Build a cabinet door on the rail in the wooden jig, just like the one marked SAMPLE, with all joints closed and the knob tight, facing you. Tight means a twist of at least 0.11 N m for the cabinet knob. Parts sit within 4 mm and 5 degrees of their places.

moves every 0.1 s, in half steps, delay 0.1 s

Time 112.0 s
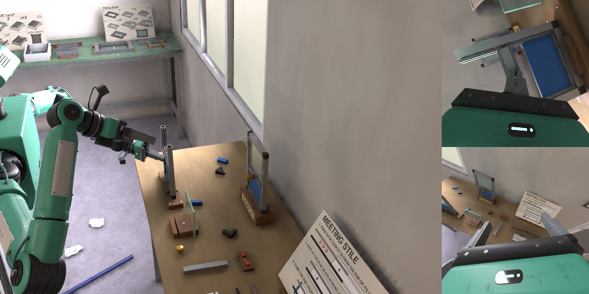C530 R448655533575554539563464431110e397693449 L437768693593527475487587547004e308721747

hold
hold
hold
hold
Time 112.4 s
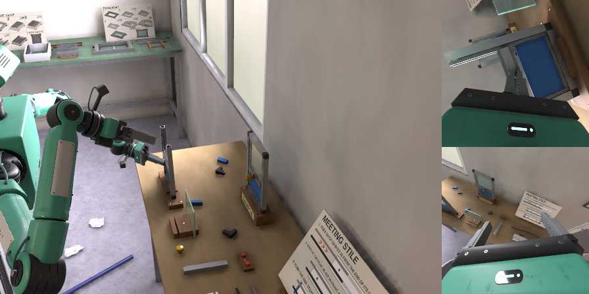C530 R448655533575554539562464431110e397693449 L437772693593527475487587547004e308723746

L502506498498498500500
L505512497
L503512496498498502500
L500506498497500504500
hold
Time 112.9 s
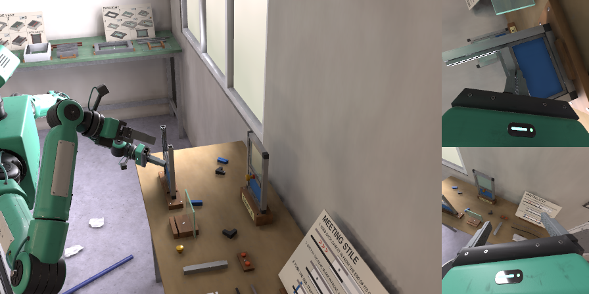C530 R448655533575554539562464431110e397693449 L438774692593527476486588546004e309725746

L498500500500500500500
L498502500501500492500
L498502498505500487500
L498502500501500496500
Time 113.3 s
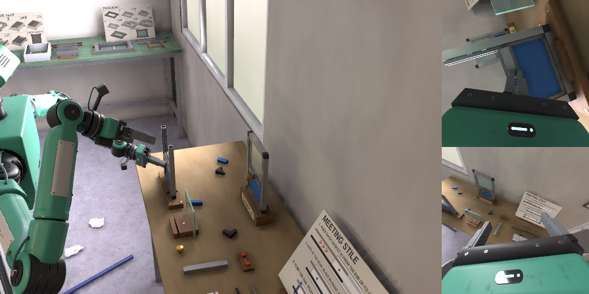C530 R448655533575554539562464431110e397693449 L438774692593526476487588545004e309726745

L498496500496500509500
L498498500
L498504500502500500500
L498510500505500497500
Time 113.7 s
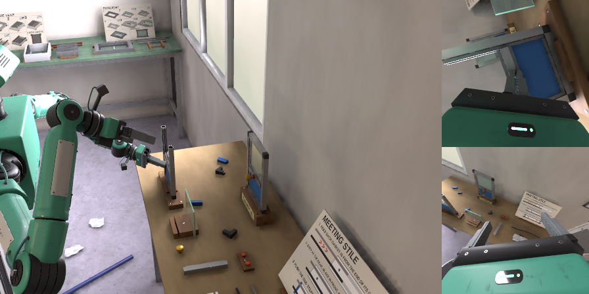C530 R448655533575554539562464431110e397693449 L438775692593528475486588545004e309725746

L498510500505500497500
L498504502504500499500
hold
hold
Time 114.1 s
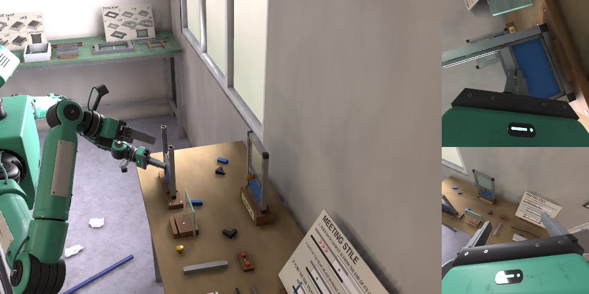C530 R448655533575554539562464431110e397693449 L438776692594526476488587547004e309728745

L498504500
hold
hold
L495504503
L495502505
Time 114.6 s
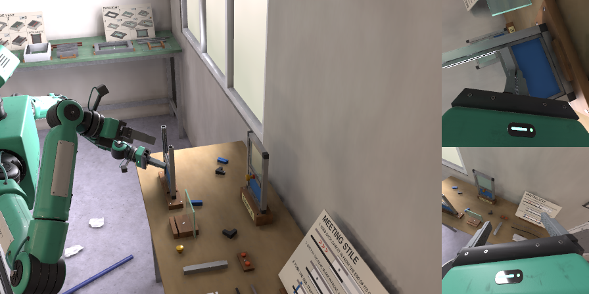C530 R448655533575554539562464431110e397693449 L438776692594526476488587548004e309728745

L495502507
L495502507
hold
L495502503
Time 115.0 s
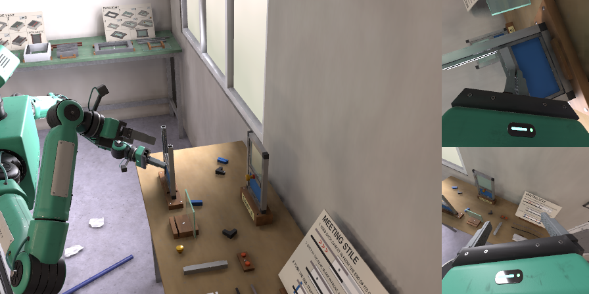C530 R448655532575554539562464431110e397693449 L438776693593526476488587548004e308727745

hold
hold
hold
L498502502500498502517
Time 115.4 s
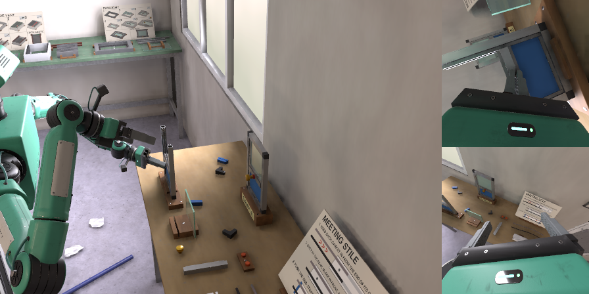C530 R448655532575554539562464431110e397693449 L437776693593526476488587548004e308727745

L498500502
hold
hold
L492496501
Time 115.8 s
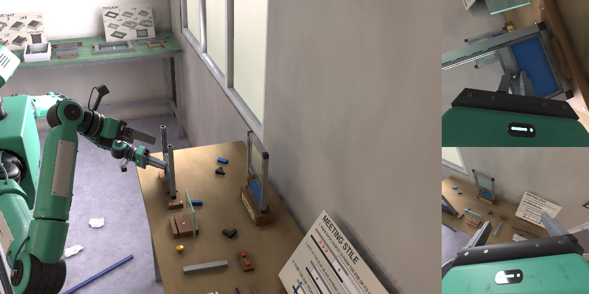C530 R448655533575554539563464431110e397693449 L437776693593527477487587548021e308727745

L472490507
L451484511498500500500
L437482509491498504500
L441482501479496512500
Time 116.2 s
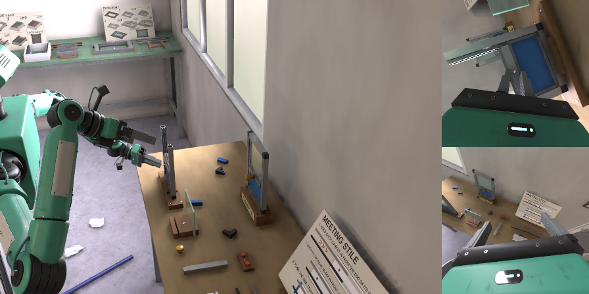C530 R448655533575554539563464431110e397693449 L431774695593527477486587547021e304724746

L461488489464490520500
L482496476450484527500
L494500468445480532500
L498498467445480534500
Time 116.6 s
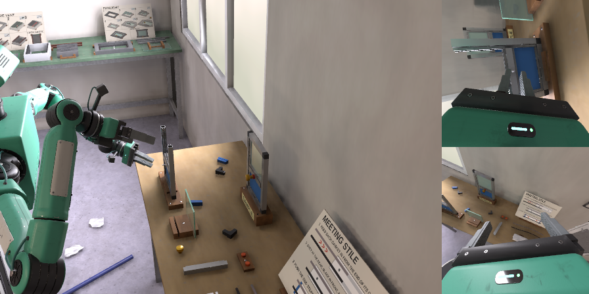C530 R448655533575554539562464431110e397693449 L424773692590536476468593518021e299717748

L498498465445478532500
L498498465445476532500
L501498464447474535500
L505496462449472535500
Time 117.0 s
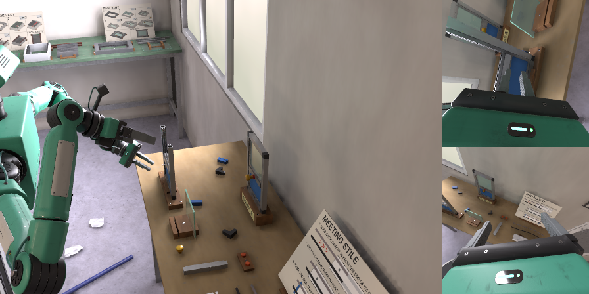C530 R448655533575554539562464431110e397693449 L424772685584547474447581476021e305715749

L509496461451470536500e547500499
L511496461451468536513
L513496462453466534500
L513496462455466534500
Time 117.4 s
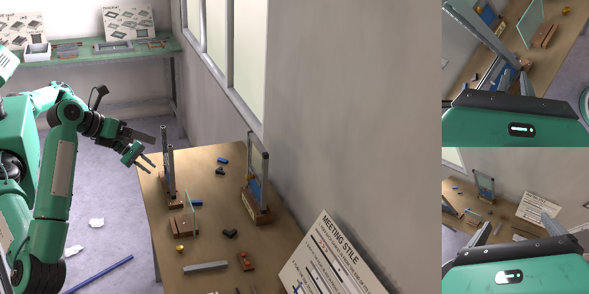C530 R448655533575554539562464431110e397693449 L427772677577558472440551438033e313715749

L516494460455464534500
L519494461457462535500
L521496461457460535500
L521494461459458535500
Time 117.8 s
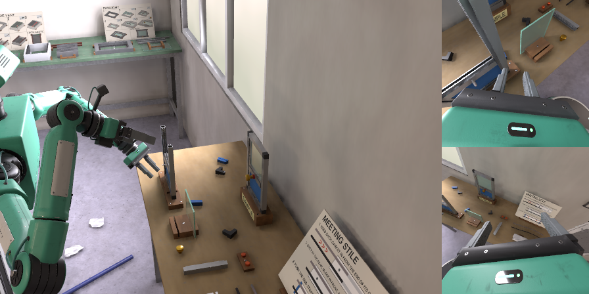C530 R448655533575554539562464431110e397693449 L431771669568568472452512413034e323719746

L523494462461456535500e564524475
L525494462463456536500
L525494462465456536500
L527494462467454535500
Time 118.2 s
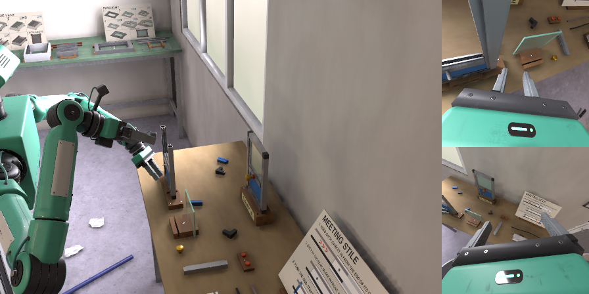C530 R448655532575554539562464431110e397693449 L436770661558576471483477404034e335725742

L529494463469452535500
L529494463469450535500
L531494465471450535500
L530494469475448536500e565512457
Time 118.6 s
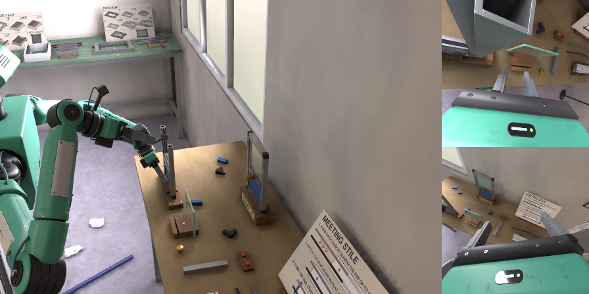C530 R448655532575554539562464431110e397693449 L442770653547583471524456413034e348730734

L532492469477446534500e565508455
L532492469477446534500
L534494470479446535500
L535494474482446533500
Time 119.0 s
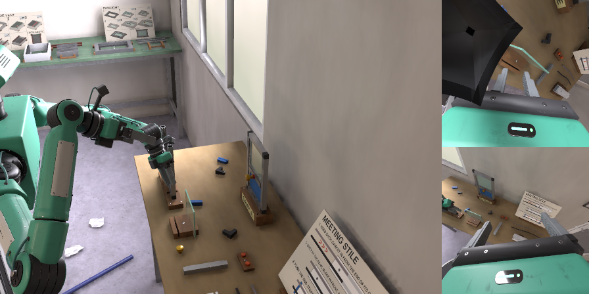C530 R448655532575554539562464431110e397693449 L450769646535590472565456439034e360733725

L535494476484444534500
L535494478486444534500
L535494478488442532500
L534494480490442533500e553490447
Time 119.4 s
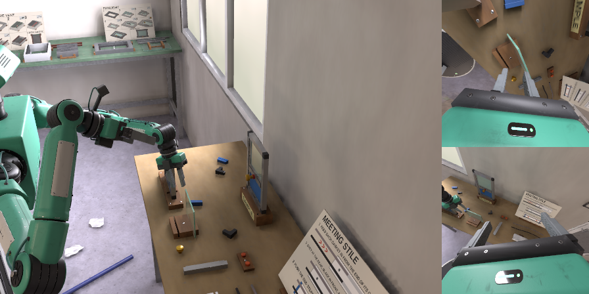C530 R448655532575554539562464431110e397693449 L458768641522594473593471476034e372735714

L534494484492442533500
L533494488494446531500
L527494489496454524500
L518496493499466518500
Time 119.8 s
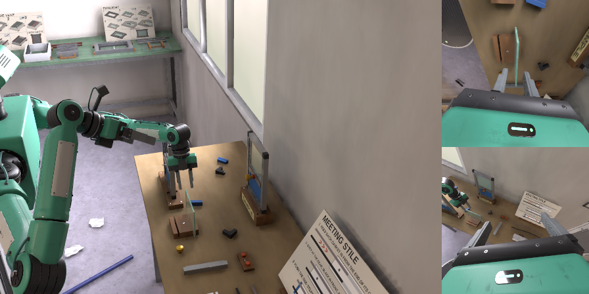C530 R448655532575554539562464431110e397693449 L465767637510596475599494516034e382733703

L509496498501482508500
L502496502500494502500
L498498502
hold
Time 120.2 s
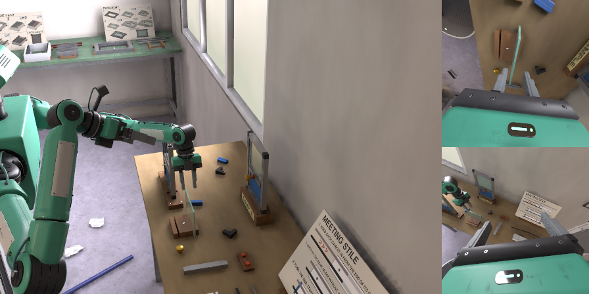C530 R448655532575554539562464431110e397693449 L467767637507597475596500528034e385732699

hold
hold
L498516491
L497532483
L497542481500502500500
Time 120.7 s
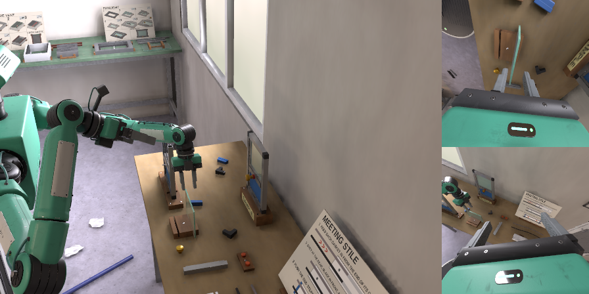C530 R448655532575554539562464431110e397693449 L467768636507597475596500527034e385732698

L499540486
L498540487
L499534492
L499526494
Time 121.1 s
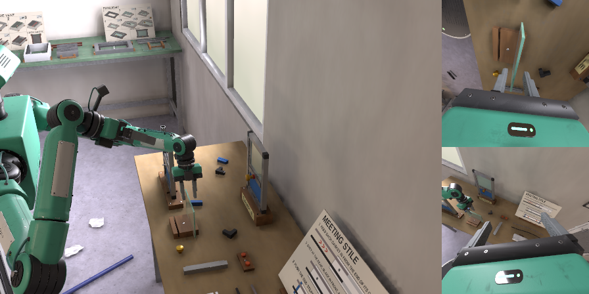C530 R448655532575554539562464431110e397693449 L468777632507597475596500527034e385736695

L499520496
L498510500
L498502502e502496502
hold
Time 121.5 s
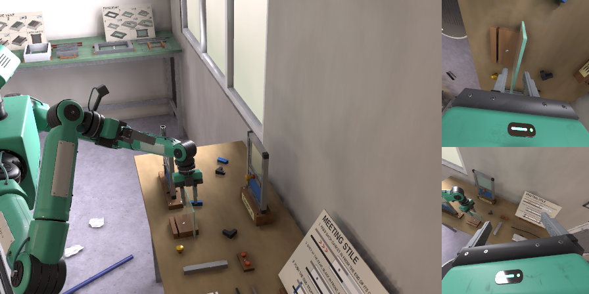C530 R448655532575554539562464431110e397693449 L468782631507597475596500527034e385738693

hold
hold
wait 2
L495498503
hold
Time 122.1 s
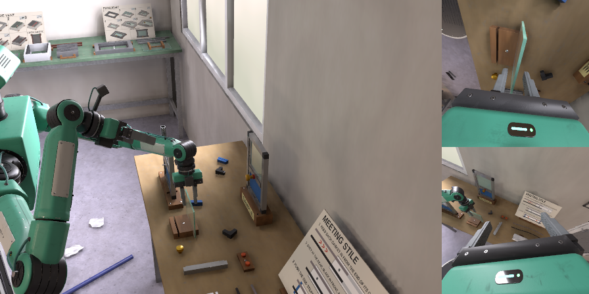C530 R448655532575554539562464431110e398694449 L468781631507597475596500527034e385738694

hold
hold
L498498502498500498466
hold
L498498502500500500500
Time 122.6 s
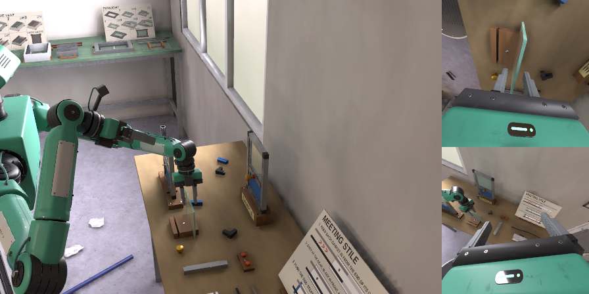C530 R448655532575554539562464431110e398694449 L468781631507596475596500527030e384738695

hold
L498494500
L498474502
L498452502
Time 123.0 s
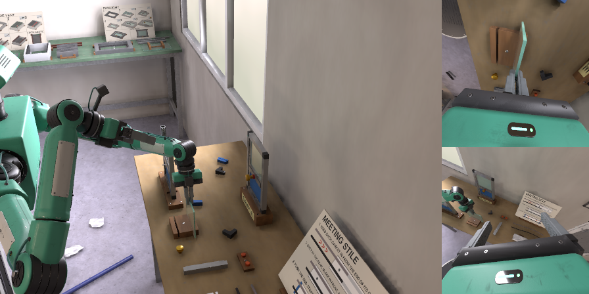C530 R448655532575554539563464431110e397694449 L468781631507596475596500527005e384738695

L498440502
L496444501
L498464502
hold
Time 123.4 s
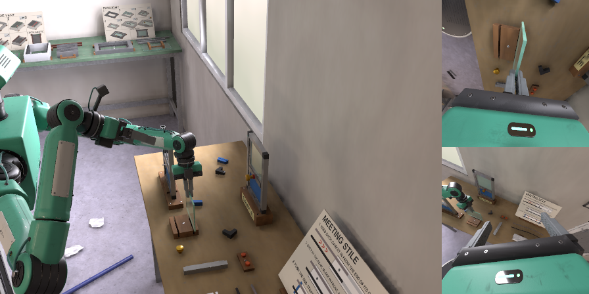C530 R448655532575554539562464431110e397693449 L468771632507596475596500527005e386734696

hold
hold
L494474513
L489448526500500498500
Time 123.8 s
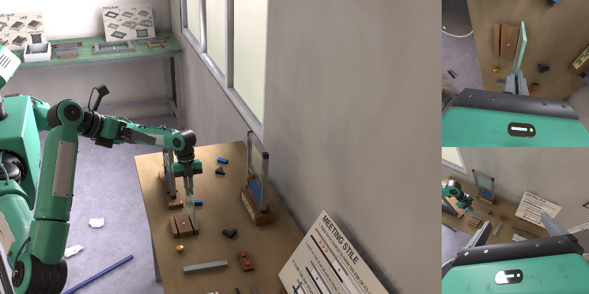C530 R448655532575554539562464431110e398694449 L468770632507596475596500527005e386734696

L484420540501500496500e496466534
L481408547501500496500e495460540
L480402551501500496500e495458540
L482402554501500496500e493458539
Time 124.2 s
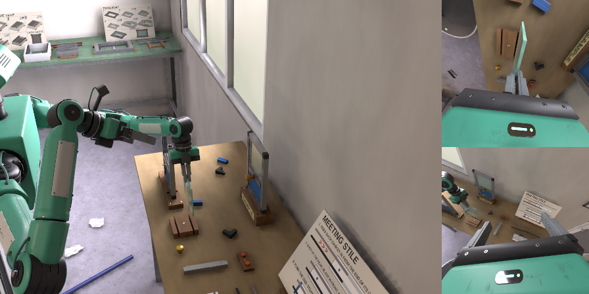C530 R448655532575554539563464431110e397693449 L466757638509596475596498527005e385728702

L482404556501500496500
L482402556501500496500
L479402557501500494500
L477404559501500494500e487452536
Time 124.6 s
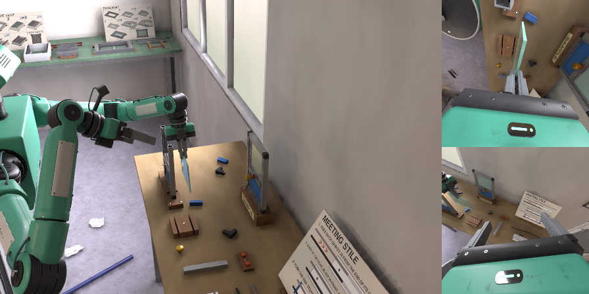C530 R448655532575554539563464431110e397693449 L462737650512596476596495527005e383719710

L476408561503500494500e481434545
L478406563503500494500e476418551
L476408565501500494500e473422548
L474410564501500494500e470436541
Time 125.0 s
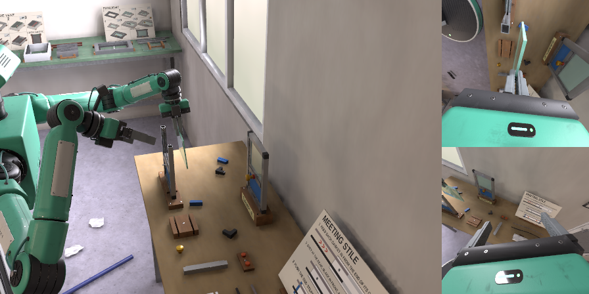C530 R448655532575554539563464431110e397693448 L458718662516596478596490526005e379706720

L473412566501500494500e466428540
Re504502503 L473414568501500492500e464434538
Re502502500 L472416572503500493500e457432537
L470418574503500493500e455442532
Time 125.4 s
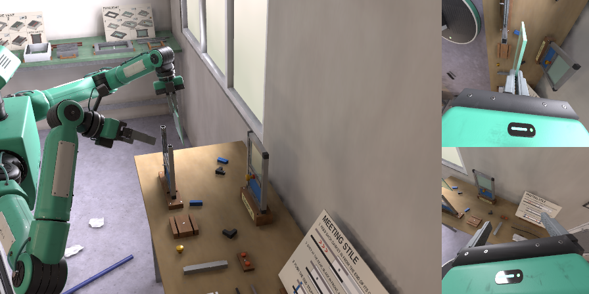C530 R448655532575554539563464431110e397694449 L453700676520596479595486526005e371692729

Re504502503 L467424577504500491500e460458527
L467430581504500491500e461474525
L464438585504500489500e454480528
L461454588505500485500e441492534
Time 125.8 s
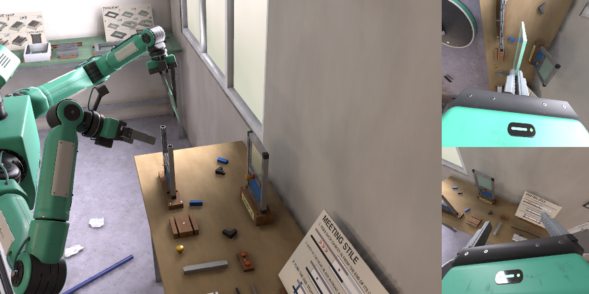C530 R448655532575554539562464431110e397693449 L447684692526595481594479526005e362682736

L459492580508500479500
L462534560510500478500
L478570520510500479500
L495580483507500485500
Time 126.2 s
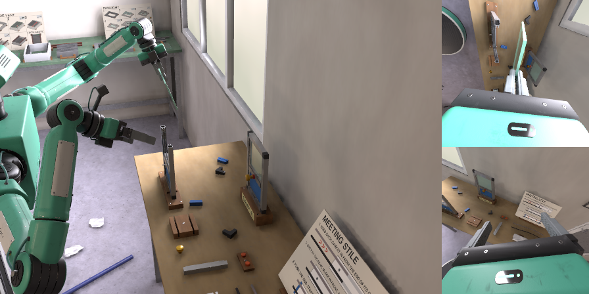C530 R448655533575554539563464431110e397694449 L440683708539591486591465524005e347685744

L502572466504500491500
L504550468503500494500
L499524482501500496500
hold
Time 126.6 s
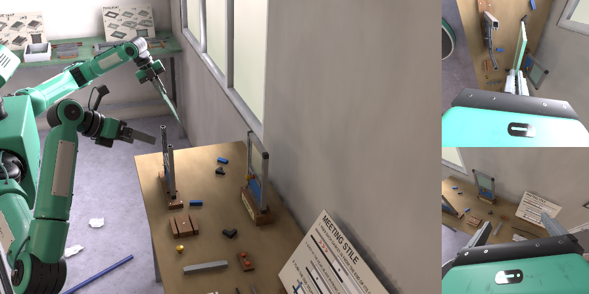C530 R448655533575554539563464431110e397694449 L440697703546588490587457523005e341692746

L494496501
hold
hold
hold
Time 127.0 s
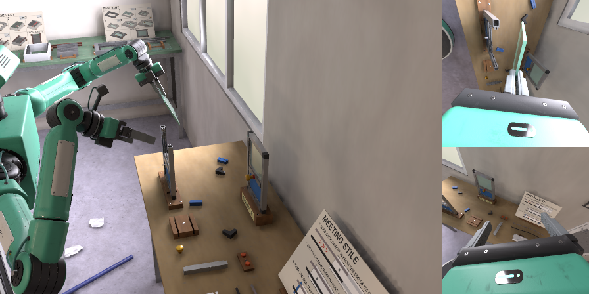C530 R448655533575554539562464431110e397694449 L440699703547588490587456523005e340693747

L498496498
L499496496
L498496498
hold
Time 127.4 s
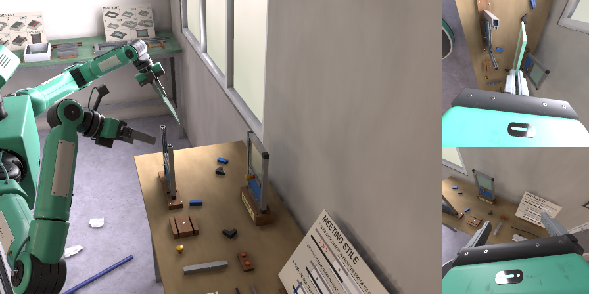C530 R448655533575554539563464431110e397694449 L440699702547588489587457523005e341693746

hold
L486512487
L474528475
L467536469
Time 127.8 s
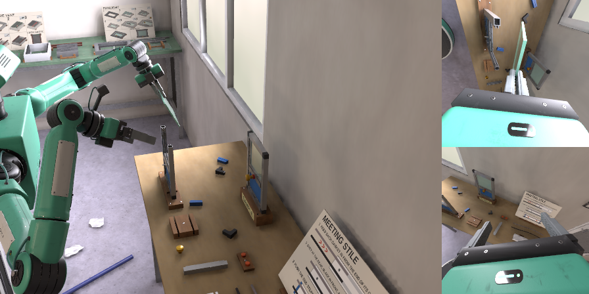C530 R448655533575554539563464431110e397694449 L439701701547588490587457523005e340693747

L465536469500502498500
L465536467
L467536467
L476530477
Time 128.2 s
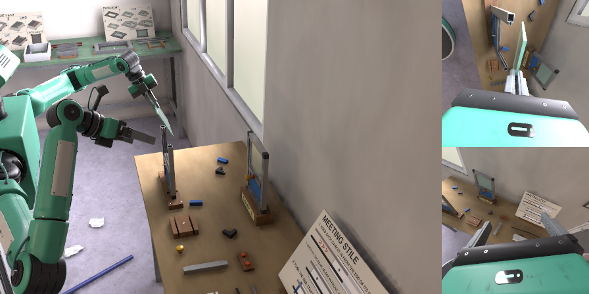C530 R448655533575554539562464431110e397694449 L432709694547587489587456522005e335697748

L484524487e489502502
L493516495
L496510497
L496508499
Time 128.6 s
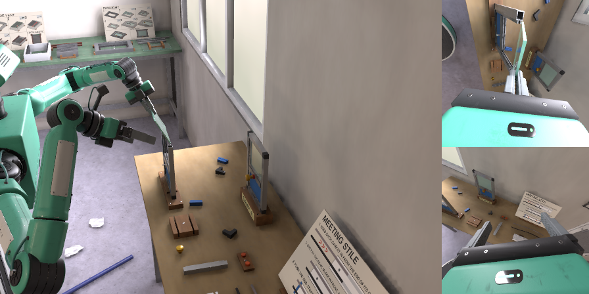C530 R448655533575554539562464431110e397693448 L430714692547588489587456522005e333698749

L496506499
L498504502498500500500
L499502504496500501500
L501500506495500503500
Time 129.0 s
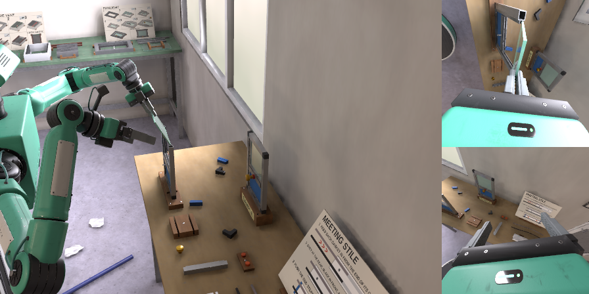C530 R448655533575554539562464431110e397693448 L430716692547587488587456523005e332698749

L503500507495500507500
L511496506493500515500
L517494505494500523500
L523494506493500527500
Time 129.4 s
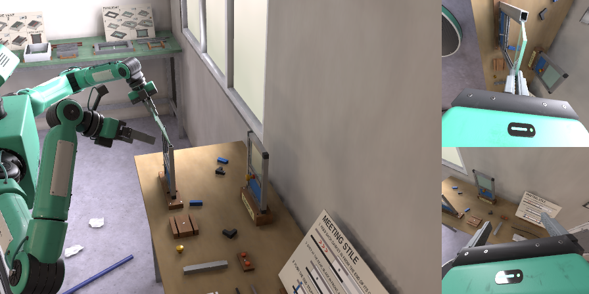C530 R448655533575554539562464431110e397693448 L432715693540590483590464525005e334699748

L525496507493500529500
L523498506493500529500
L523500506493500527500
L521500508494500523500
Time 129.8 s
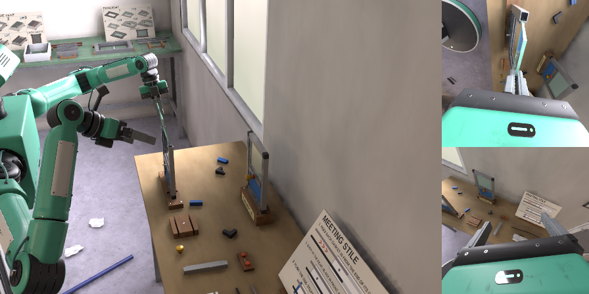C530 R448655533575554539562464431110e397693448 L437715694520596478596486526005e346697744

L515500505495500517500
L508500501498500510500
hold
hold
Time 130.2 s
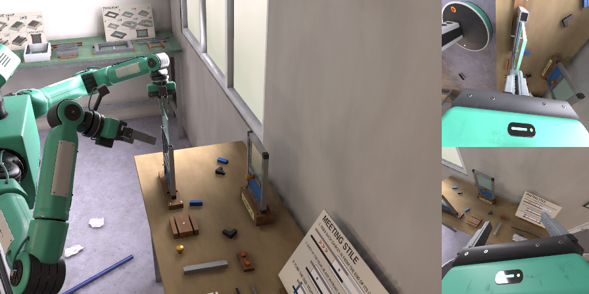C530 R448655533575554539562464431110e397693448 L441716695509597476597498526005e354697740

hold
hold
hold
L498496502
hold
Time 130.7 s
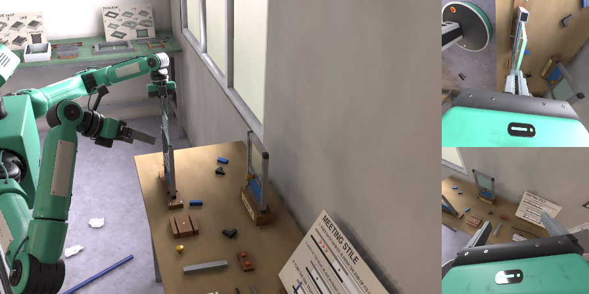C530 R448655533575554539562464431110e397693448 L441716695509597476597498526005e354697740

L496496501
L496498501
hold
hold
L500512500500500502500
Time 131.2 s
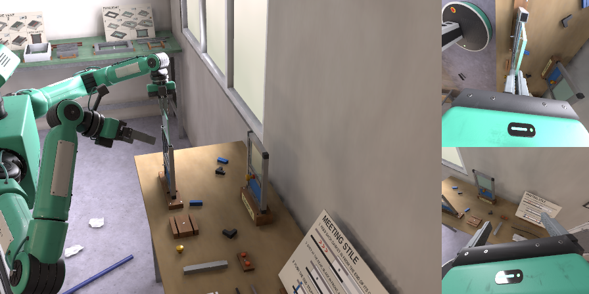C530 R448655533575554539562464431110e397693448 L441716696509597476597497526005e354697740

L500530500501500504500
L500546500
L498554502
L496560501e491522502
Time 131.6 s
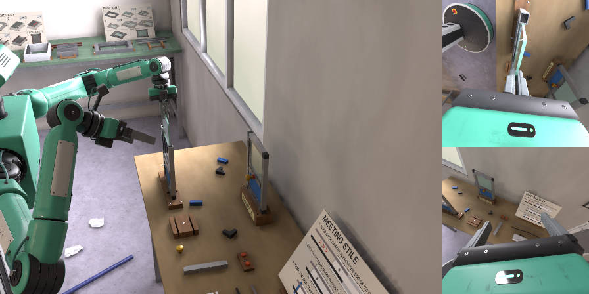C530 R448655532575554539562464431110e397693448 L441722696507597476597499526005e354699740

L496562499e491520502
L498562500502500500500
L498560500
L498546500
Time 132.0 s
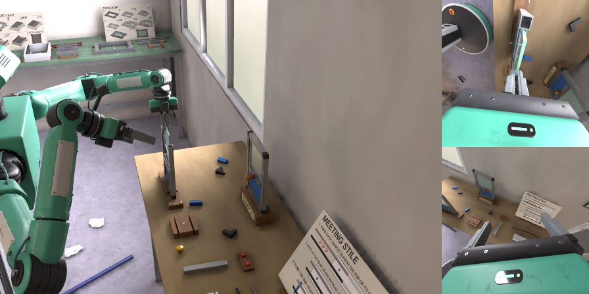C530 R448655533575554539563464431110e397694449 L441735696507597477597499526005e352704741

L496530501
L496514501500500498500
L496508501
L498502500500500498500
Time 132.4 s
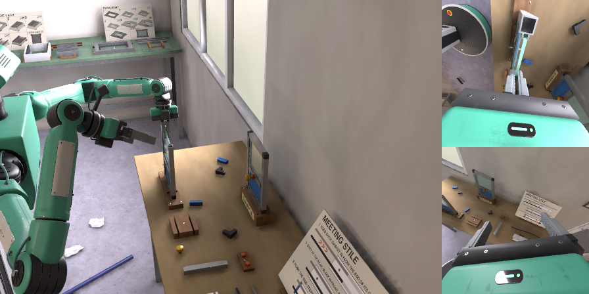C530 R448655533575554539563464431110e397694449 L441743696507597477597499526005e351707741

hold
L498498500500500500500
L498498500500500502500
L498498500500500500500
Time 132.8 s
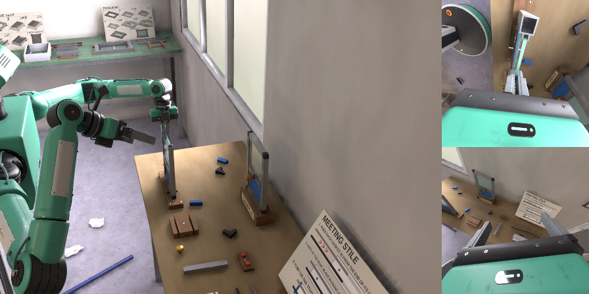C530 R448655533575554539562464431110e397694449 L441744696507597477597499526005e351707741

L498498500500500498500
L496500501
L498502502
L498506502
